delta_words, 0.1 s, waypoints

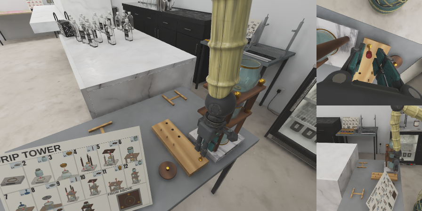R 183 501 345, 0 100 1, -83 1 -56, 32. Camera 1382, 0 64 77, 100 0 0

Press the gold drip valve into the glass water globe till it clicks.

R right 0 tipaway 0 close 32
